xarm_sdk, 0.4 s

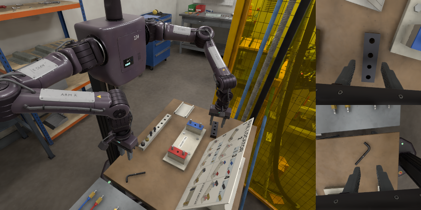R 299 -283 159, 0 1 -100, -100 -1 0, 32. L 545 221 58, 1 1 -100, -98 -21 -1, 52. Base. Camera 658 -590 772, -43 67 -61, 84 54 0
right.set_servo_cartesian([299.5, -282.7, 159.1, -179.9, 0.5, -89.2])
right.set_gripper_position(247)
left.set_servo_cartesian([545.5, 221.4, 57.7, -179.5, 0.2, -77.9])
left.set_gripper_position(404)
base.move(0.0, 0.0, 0.0)

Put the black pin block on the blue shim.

right.set_servo_cartesian([301.1, -283.9, 158.2, -180.0, 0.6, -89.2])
left.set_servo_cartesian([543.5, 220.9, 51.8, -179.9, 0.0, -78.1])
base.move(-0.2, -0.2, 0.0)
